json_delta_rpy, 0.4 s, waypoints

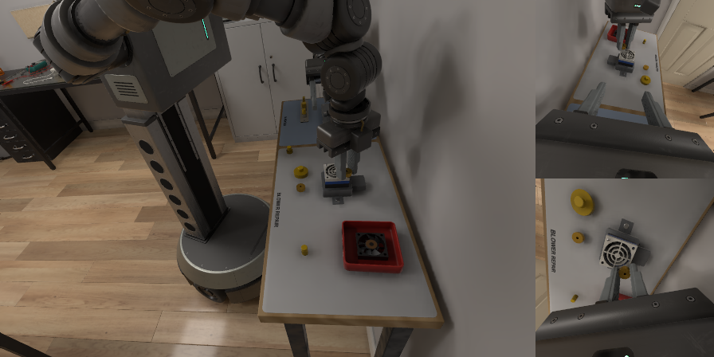R 597 -168 66, 0 0 -100, 60 80 0, 19. L 508 15 115, 29 -79 -53, -94 -35 0, 64. Base. Camera 693 -612 461, -41 63 -66, 89 43 -15

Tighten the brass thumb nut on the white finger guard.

{"right": {"position": {"x": -0.7, "y": -0.3, "z": 0.8}, "rotation": {"roll": 0.0, "pitch": 0.0, "yaw": -41.3}, "grip": 0.00}, "left": {"position": {"x": -0.5, "y": 0.0, "z": -0.2}, "rotation": {"roll": -0.1, "pitch": 0.0, "yaw": 0.1}}, "base": {"forward": 0.2, "left": 0.0, "turn_left": 0.0}}
